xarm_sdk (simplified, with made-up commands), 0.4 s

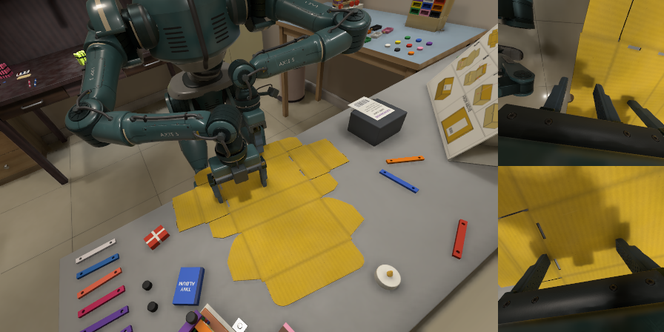R 489 -42 720, 1 0 -100, 1 100 0, 110. L 359 53 733, 18 0 -98, 98 -1 18, 44. Base. Camera 873 -94 1198, -68 15 -72, 35 93 -14
right.set_servo_cartesian([488.5, -41.5, 720.4, -180.0, 0.4, 179.3])
right.set_gripper_position(850)
left.set_servo_cartesian([359.2, 53.3, 733.0, 169.8, 0.0, 89.7])
left.set_gripper_position(336)
base.move(0.0, 0.0, 0.0)

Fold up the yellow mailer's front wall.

right.set_servo_cartesian([487.8, -55.4, 710.4, -178.9, 0.2, 179.1])
left.set_servo_cartesian([359.7, 52.8, 732.0, 169.9, 0.1, 89.7])
base.move(-0.1, 0.1, 0.0)
